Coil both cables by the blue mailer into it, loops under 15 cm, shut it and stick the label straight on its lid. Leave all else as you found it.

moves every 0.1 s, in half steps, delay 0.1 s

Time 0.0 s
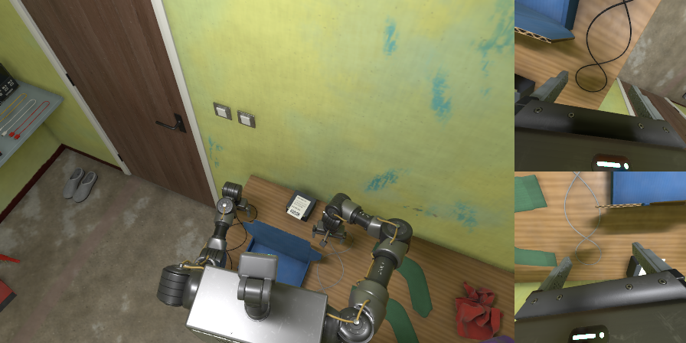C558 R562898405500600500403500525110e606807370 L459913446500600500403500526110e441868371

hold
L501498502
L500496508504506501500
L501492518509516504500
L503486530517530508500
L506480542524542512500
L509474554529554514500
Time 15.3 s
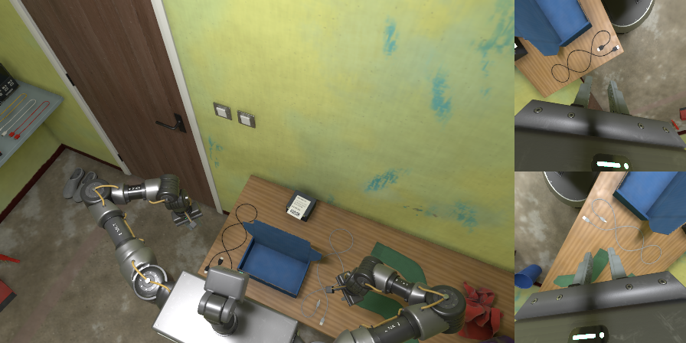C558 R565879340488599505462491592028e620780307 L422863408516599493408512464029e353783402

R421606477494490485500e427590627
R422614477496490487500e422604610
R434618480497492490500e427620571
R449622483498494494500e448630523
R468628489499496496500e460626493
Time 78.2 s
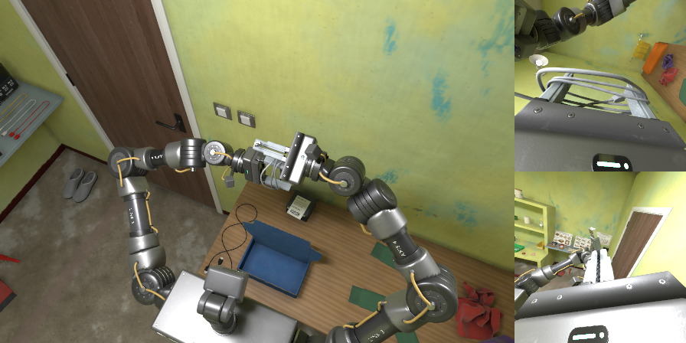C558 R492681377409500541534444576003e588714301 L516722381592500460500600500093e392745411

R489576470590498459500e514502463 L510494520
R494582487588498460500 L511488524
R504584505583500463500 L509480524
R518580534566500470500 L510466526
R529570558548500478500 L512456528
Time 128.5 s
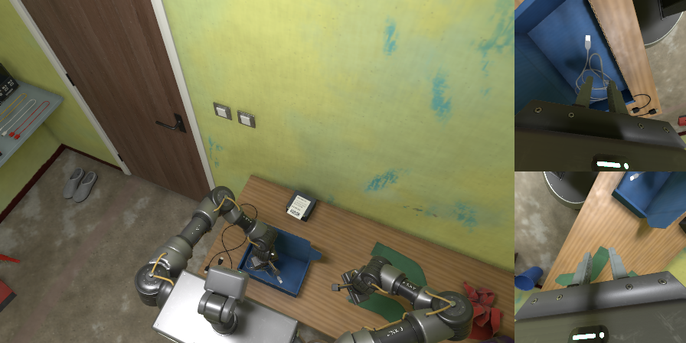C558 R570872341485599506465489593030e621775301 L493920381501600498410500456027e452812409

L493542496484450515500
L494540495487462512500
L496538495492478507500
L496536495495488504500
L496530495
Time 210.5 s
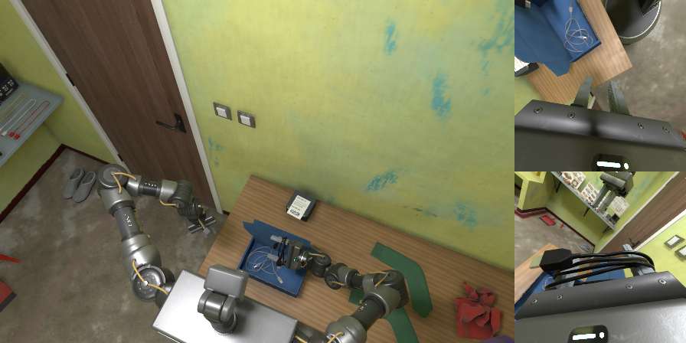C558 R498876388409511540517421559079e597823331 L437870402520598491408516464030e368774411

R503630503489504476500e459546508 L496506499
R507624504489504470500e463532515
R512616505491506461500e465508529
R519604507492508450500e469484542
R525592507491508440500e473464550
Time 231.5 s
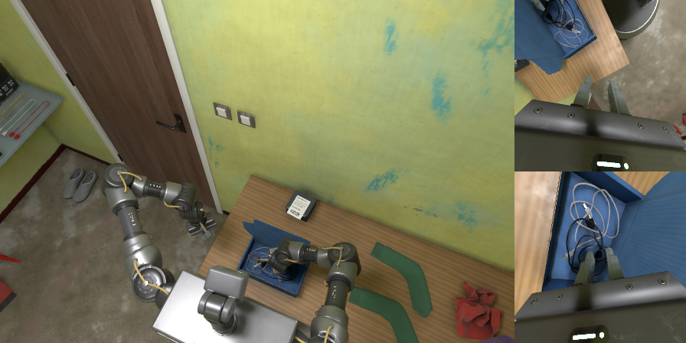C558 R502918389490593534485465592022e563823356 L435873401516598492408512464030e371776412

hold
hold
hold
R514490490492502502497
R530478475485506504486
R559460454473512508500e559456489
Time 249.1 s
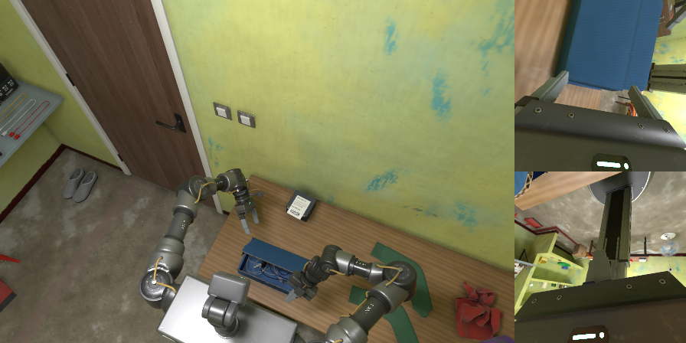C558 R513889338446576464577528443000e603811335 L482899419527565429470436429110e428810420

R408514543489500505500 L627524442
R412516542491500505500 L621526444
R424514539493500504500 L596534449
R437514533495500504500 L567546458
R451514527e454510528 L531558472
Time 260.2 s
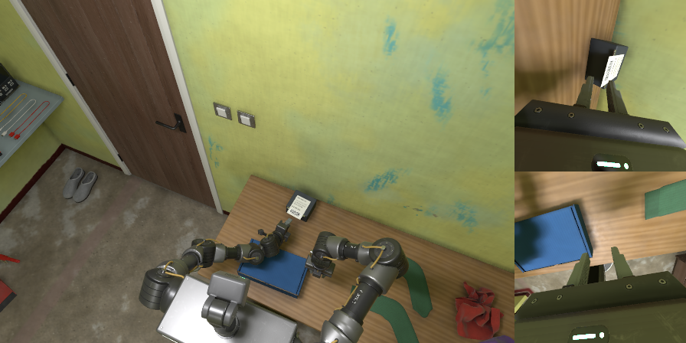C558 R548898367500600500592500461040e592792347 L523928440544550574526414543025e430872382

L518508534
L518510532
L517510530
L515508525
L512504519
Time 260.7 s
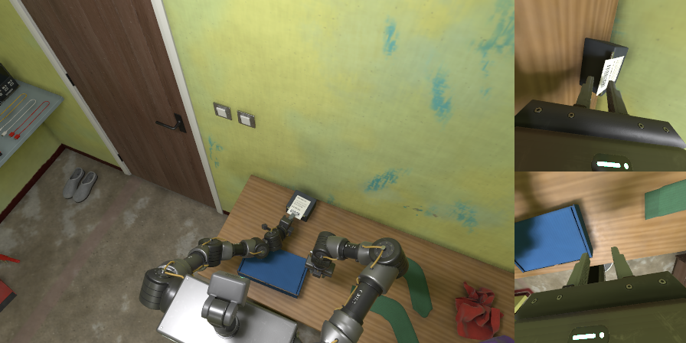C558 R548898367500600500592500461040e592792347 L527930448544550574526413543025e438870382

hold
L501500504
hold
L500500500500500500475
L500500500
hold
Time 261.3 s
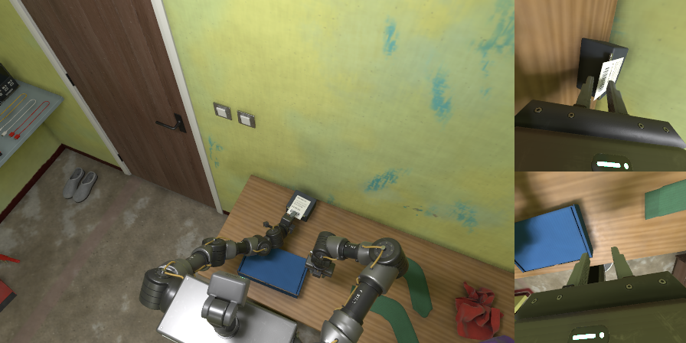C558 R548898367500600500592500461040e592792347 L529931450545550574526413543025e441869382

hold
hold
hold
hold
hold
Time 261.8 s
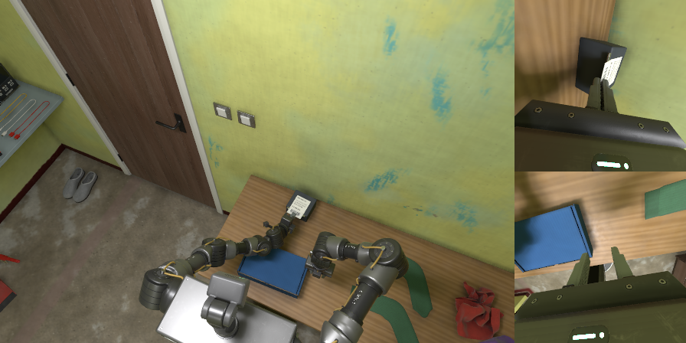C558 R548898367500600500592500461040e592792347 L529930450545549575525413542002e441869382

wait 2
L498504499
L496498495
L493490490
L488482481
L483472471
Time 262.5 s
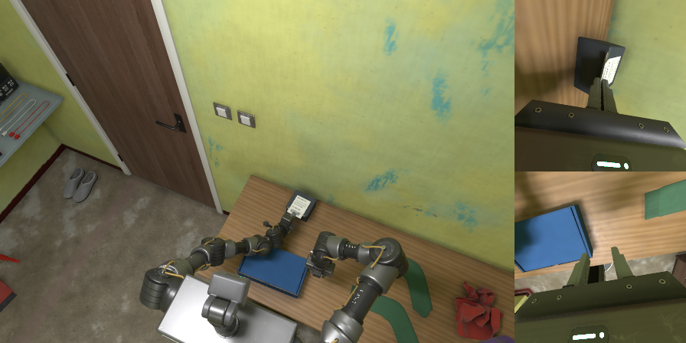C558 R548899367500600500592500461040e592792347 L529929450545549575525413542001e440869383

L480458466
L481446470
L481444470e453494524
L485452475
L488460481
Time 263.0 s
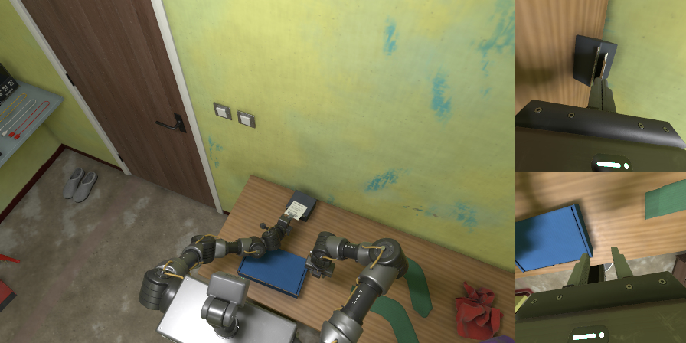C558 R548898367500600500592500461040e592792347 L525919443545550574526413543000e429870386

L494476487
hold
L499498498
hold
hold
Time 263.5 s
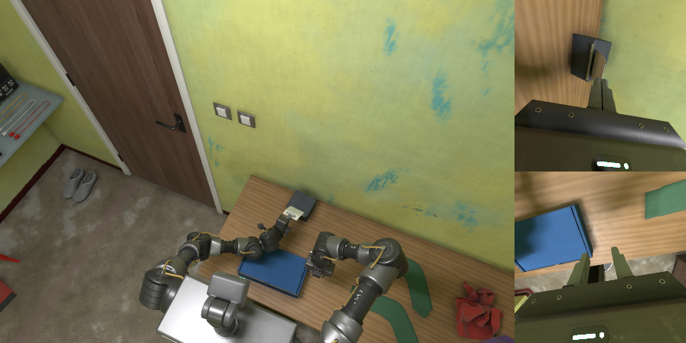C558 R548898367500600500592500461040e592792347 L523913440545550574526413543000e425869388

L488498489
L476496474502498499500
L456492450502496499500
L441488434501494498500
L429486419501494498500
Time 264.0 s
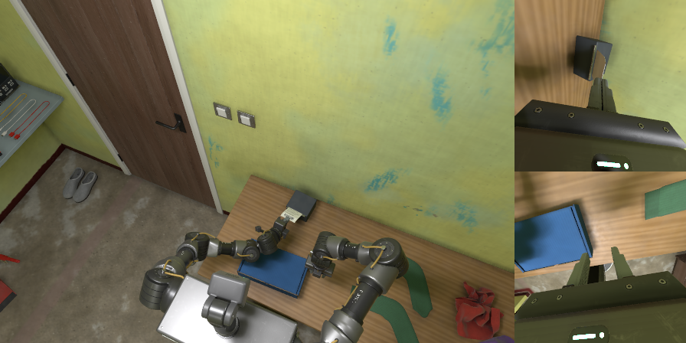C558 R548898367500600500592500461040e592792347 L519913436544550575526413542000e422869388

L422488412504492499500
L421488408504492499500e490522474
L423490406502492499500e476560417
L423490408502492499500e451594352
L421490413502492499500e440598313
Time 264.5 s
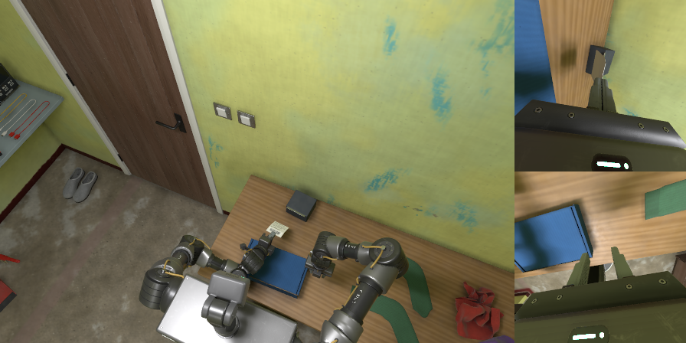C558 R548898367500600500592500461040e592792347 L502909415542548577522412543000e414874383

L417486416506490498500e437574312
L417486414506490498500e441548325
R497504505 L427488415504490501500e451530339
R491508513 L448492421504492501500e466516354
R479518529 L491500434502494499500e506510369
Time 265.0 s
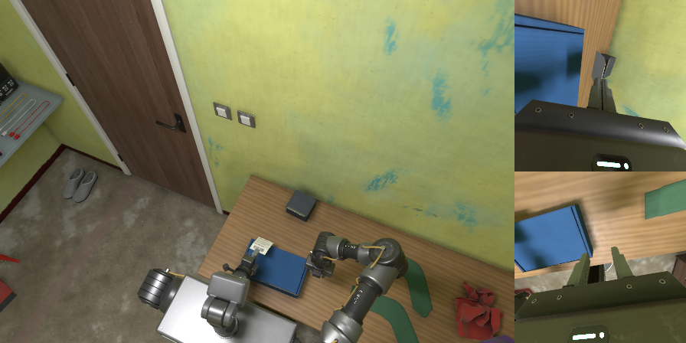C558 R548898367500600500592500461040e592792347 L483907394537547580519412543000e400890342

R465528545 L535508448500496500500e545506383
R457538558 L575514464496498501500e582502395
R452540564 L593518475495498504500e601494402
R461534553 L582518482e588490431
R469524538 L561512487498500501500
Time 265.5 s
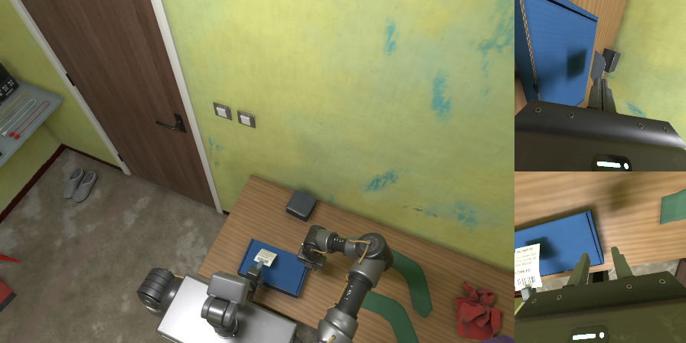C558 R540905378500600499592499461040e582798355 L491909383534549580519413545000e411891315

R485512521 L533506491
R492504509
L502500499498500501500
hold
hold
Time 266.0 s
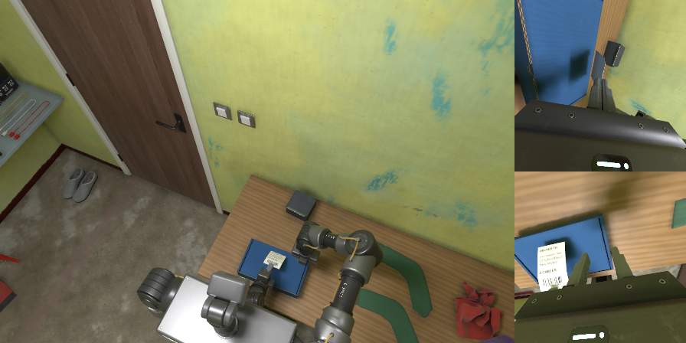C558 R536908383500600500592499461040e576801358 L499910381534550580519413546000e419890310

hold
L498506501
L498516499
L498528499500498500500
L499538498
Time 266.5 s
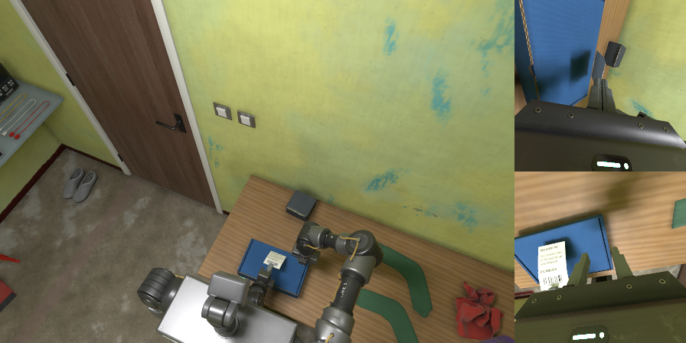C558 R536908383500600500592500461040e576801358 L499911381534550580520413546000e419890310

L499544496500498500500
R498500501 L496544495500498500500
R494502502 L495540491
R485504504 L495536491
R468510513 L497530490
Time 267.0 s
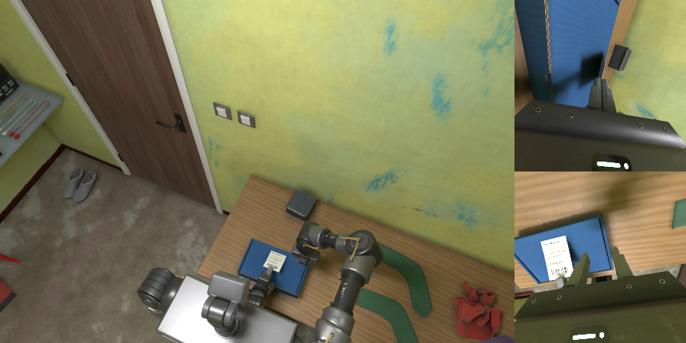C558 R535909383500600500592500461040e576801358 L499921380532550580519413546000e417890311

R448516521 L498524492
R427524529 L496518495
R414528535500498500500 L497512497
R409530539 L498510499
R411530538e409530522 L499510498
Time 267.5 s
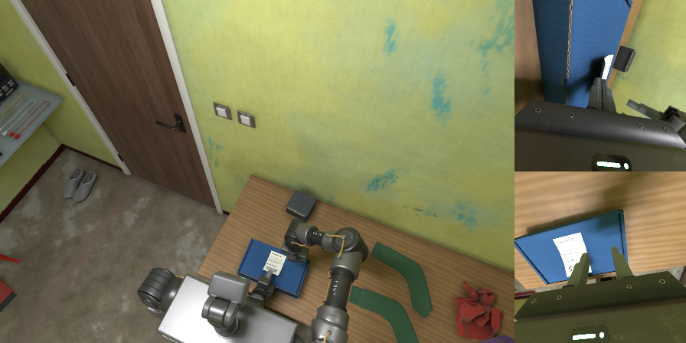C558 R523913389500600499592500461040e564807363 L498927378532550580519413546000e416890310

R423534531e417530516 L499510498
R440540524 L499508498
R465548514 L499504498
R483554507e478558490
R496554501e492564486
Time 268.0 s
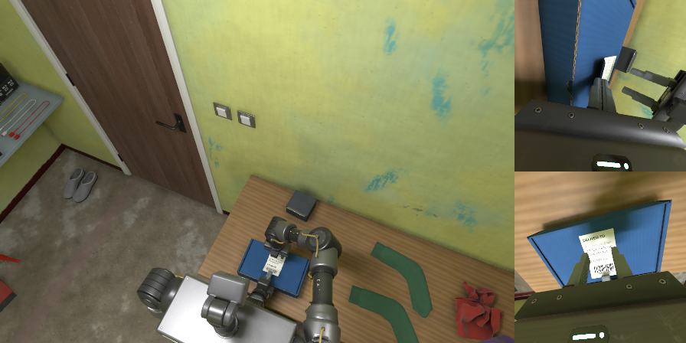C558 R506922396500600499592499462040e545815367 L498929378532550580519413546000e416890310

R502550499e497562484
R502540499e496546487
R500528500e499534488
R498516501e498520492
R500510500e502516493 L500500500500500500510
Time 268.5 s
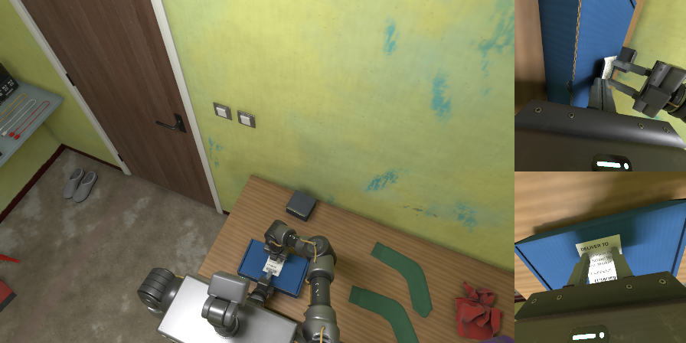C558 R506933396500600499592500462040e543828364 L498929378532550580519414547000e416890310

L500500500500500500507
hold
hold
L500500500
hold
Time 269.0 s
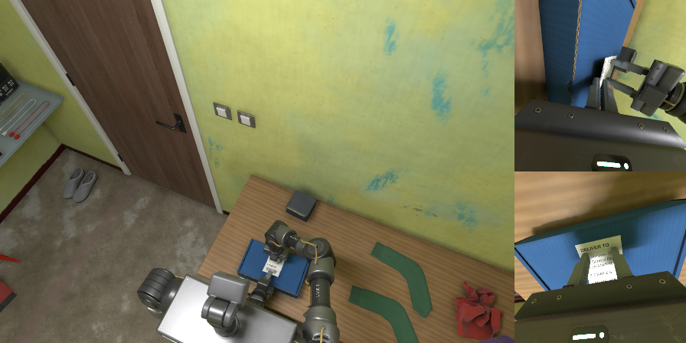C558 R505933396500600500592500462040e544830363 L498929378532550580519413546004e416890310

L500500500500500500505
hold
L500500500
L498500494
L494498487
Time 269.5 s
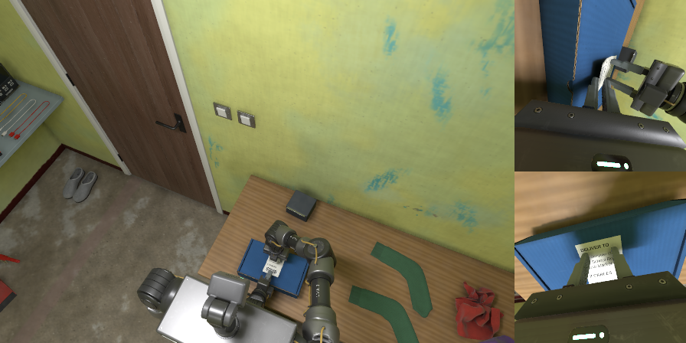C558 R505933396500600500592500462040e544830363 L498929378532550580519413546008e416891310

L491496478
R499504498 L487492470500500500507
R499498496 L484484459
R498492492 L480472452500498500515
R494484487 L479462448
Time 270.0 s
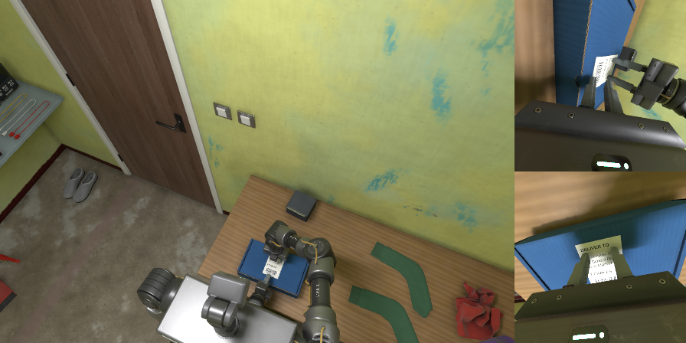C558 R505933396500600500592500462040e544830363 L496927372532550580519413546015e413890306

R492482479 L480456452e483480442
R487490468 L485466463e487482449
R485500463 L491478478e492488467
R486510465 Le497496488
R488514474
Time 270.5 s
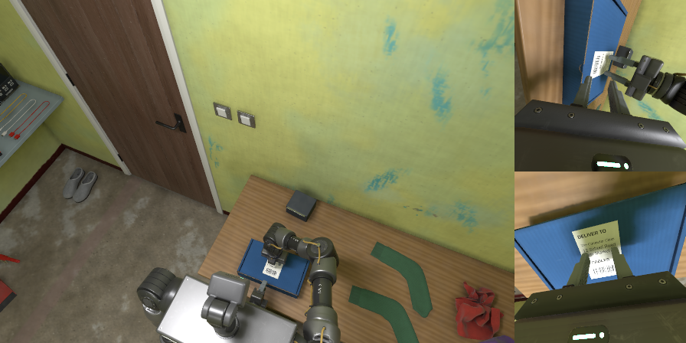C558 R503931390500600500592500462040e546829363 L491919362532550580518414547030e410886295

R494516485
R498512492
R499506498 L496498501
L488496503500500500507
R499496498 L468490511
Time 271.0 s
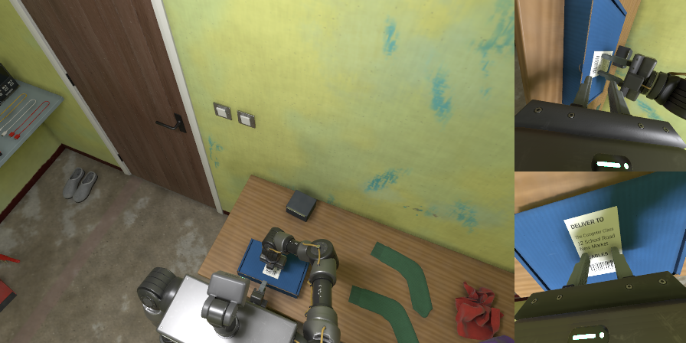C558 R502934386500600500592500462040e546831362 L491919362532550581518413547030e410886294

R499492496 L446482522500500500519
R496488495 L418470534
R495486491 L402464541500500500514
R494486485 L400464542
R493488481 L412468536
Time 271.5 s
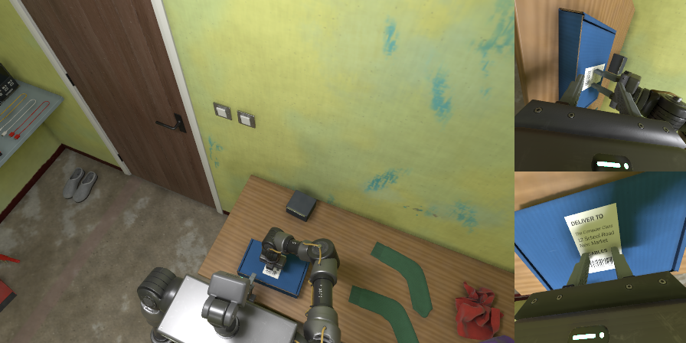C558 R501932385500600500592500462040e547830362 L477914367532550580518414547060e397886297

R488496472 L441478525502500499500
R486506467 L468488513
R488514466 L487496506
R493516475
R496514487
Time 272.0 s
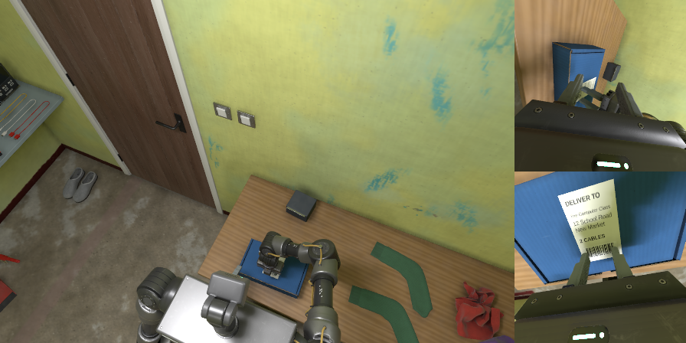C558 R498932379500600500592500462040e547831362 L464909373532550580518413546060e384884301

R496510495
R500506500
R500504500
hold
R500500500
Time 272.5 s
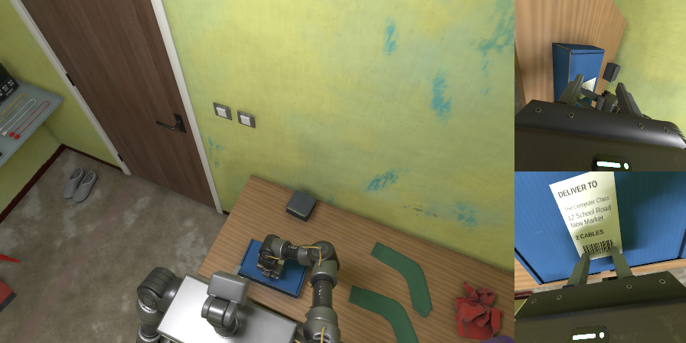C558 R498934377500600500592500462040e547833361 L464909373532550581518413546060e384884301

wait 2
R500494500
R502486499
R507474496
R516464491500500500507
R536452481
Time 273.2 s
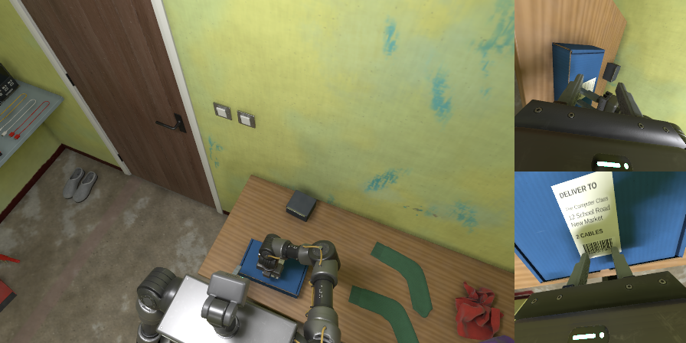C558 R498932377500600500592500462040e548832361 L464909373532550581518413546060e384884301

R556446471500500500515
R576442461
R585440457498500501508
R590440453498500501500e599450474
R590440453498500501508e595446468
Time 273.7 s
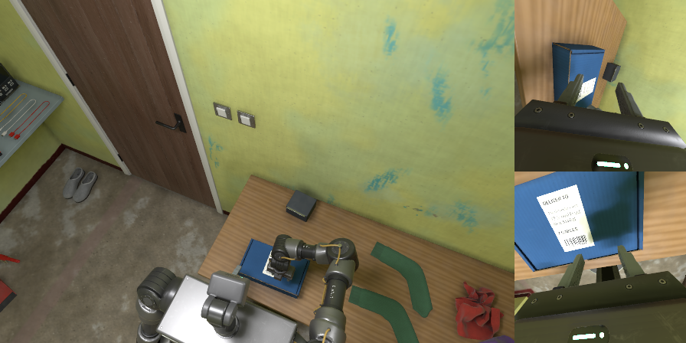C558 R512919370500600500592500462063e565823359 L464909373532550581518413546060e384884301

R590440451e593444463
R590440453500500500507
R585444455
R578448459
R561460468
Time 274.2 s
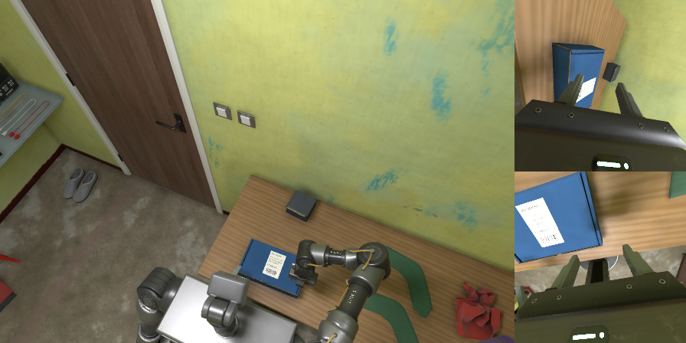C558 R533904359500600501592501461078e588810350 L464909373532550581518413546060e384884301

R540474480
R520486490
hold
hold
hold
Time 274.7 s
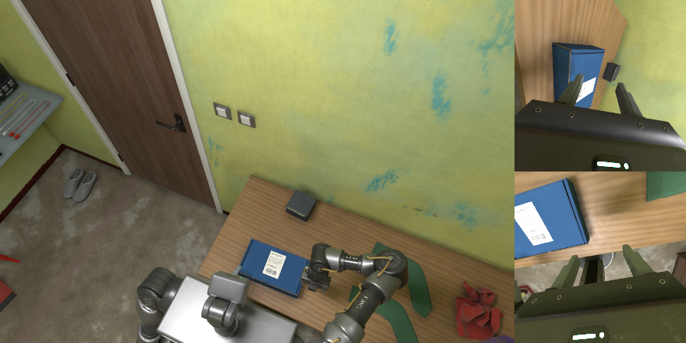C558 R542898354500600500592500462078e597805343 L464909373532550581518413546060e384884301

hold
hold
hold
hold
hold
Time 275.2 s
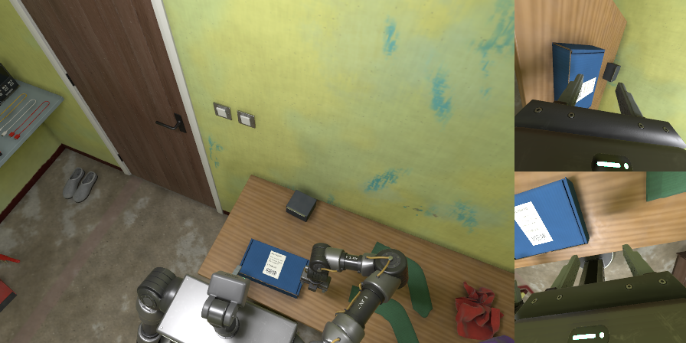C558 R542898354500600500592500462078e596805343 L464909373532550581518413546060e384884301

hold
hold
hold
hold
hold
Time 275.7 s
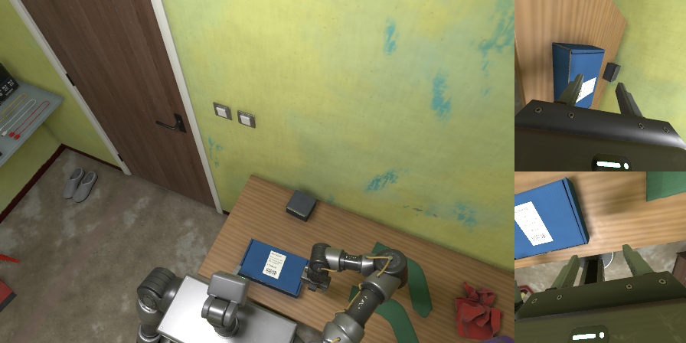C558 R542898354500600500592500462078e596805343 L464909373532550581518413546060e384884301

done
